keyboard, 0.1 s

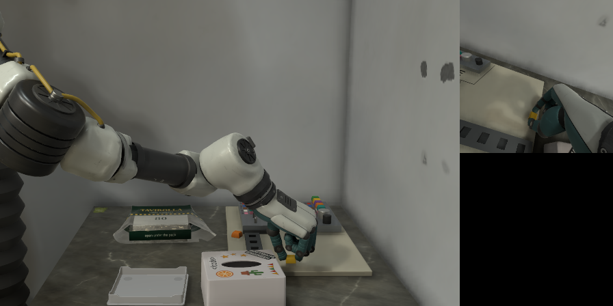R 112 375 984, 2 95 31, 100 1 -9, 5, tips 15 32 125, 16 59 125, 7 44 71, -10 40 63, -21 39 57. Camera 411, 0 19 98, 100 -1 0

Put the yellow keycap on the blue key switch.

> a2 r12 w12 x4
